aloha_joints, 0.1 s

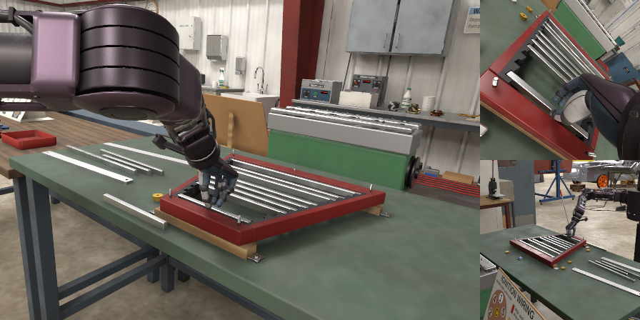R joints 97 38 -115 94 61 -43 58, 586 -115 60, 0 1 -100, 96 27 0, 12, tips 13 26 104, 20 51 106, 5 51 105, -9 36 47, -18 35 43. Torso joints 652. Base. Camera 212 -644 335, 62 74 -27, 78 -62 7
[1.689, 0.669, -2.013, 1.643, 1.068, -0.747, 1.009, 0.15, 0.013, 0.026, 0.104, 0.020, 0.051, 0.106, 0.005, 0.051, 0.105, -0.009, 0.036, 0.047, -0.018, 0.035, 0.043, 0.652, 0.000, 0.000, 0.000]

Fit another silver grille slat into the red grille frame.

[1.706, 0.675, -2.016, 1.654, 1.081, -0.754, 1.004, 0.23, 0.012, 0.021, 0.105, 0.020, 0.051, 0.106, 0.005, 0.050, 0.105, -0.009, 0.037, 0.047, -0.018, 0.034, 0.044, 0.652, 0.000, 0.000, 0.000]
